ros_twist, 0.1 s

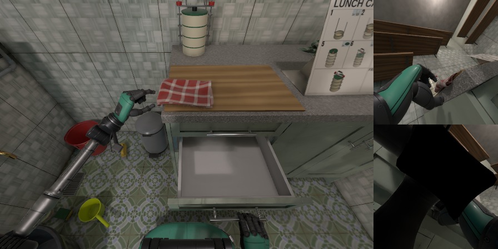R 219 -195 643, 85 0 -53, 53 0 85, 0, tips 14 46 122, 17 54 125, 3 46 124, -12 53 121, -28 61 110. L 562 133 913, 62 -75 -22, -15 17 -97, 27, tips 15 -18 124, 15 -76 126, 6 -44 74, -10 -40 66, -21 -39 59. Base. Head 0 40. Camera 160 0 1245, 64 0 -77, 0 -100 0

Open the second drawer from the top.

right_twist: {linear: {x: 0.000, y: 0.000, z: 0.000}, angular: {x: 0.00, y: 0.00, z: 0.00}}
right_gripper: {position: 0.000}
right_thumb: {thumb_x: 0.000, thumb_y: 0.000, thumb_z: 0.000}
right_index: {index_x: 0.000, index_y: 0.000, index_z: 0.000}
right_middle: {middle_x: 0.000, middle_y: 0.000, middle_z: 0.000}
right_ring: {ring_x: 0.000, ring_y: 0.000, ring_z: 0.000}
right_little: {little_x: 0.000, little_y: 0.000, little_z: 0.000}
left_twist: {linear: {x: 0.077, y: -0.069, z: 0.005}, angular: {x: 0.04, y: 0.00, z: -0.08}}
left_gripper: {position: 0.027}
left_thumb: {thumb_x: 0.000, thumb_y: 0.000, thumb_z: 0.000}
left_index: {index_x: 0.000, index_y: 0.000, index_z: 0.000}
left_middle: {middle_x: 0.000, middle_y: 0.000, middle_z: 0.000}
left_ring: {ring_x: 0.000, ring_y: 0.000, ring_z: 0.000}
left_little: {little_x: 0.000, little_y: 0.000, little_z: 0.000}
cmd_vel: {linear: {x: 0.000, y: 0.000}, angular: {z: 0.00}}
head: {pan: 0.00, tilt: 0.00}
